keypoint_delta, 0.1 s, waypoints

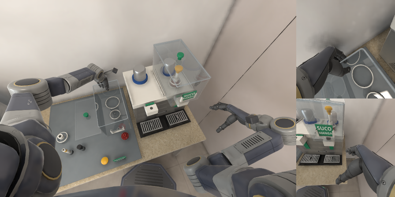R 322 565 249, -50 87 2, 3 0 100, 96, tips 15 -12 123, 21 106 124, 4 106 125, -13 107 122, -28 104 102. L -284 708 543, 7 98 -20, 31 -21 -93, 15, tips 15 -32 125, 21 -61 126, 4 -63 126, -12 -65 121, -27 -66 109. Base. Head 6 57. Camera 821, 0 84 54, 100 0 0

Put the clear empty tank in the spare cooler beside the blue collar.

R501500500498500500501501500 L500499499497502508502498496t500497500i500505500m500504500r500503500l500504500 B499500500 E503499
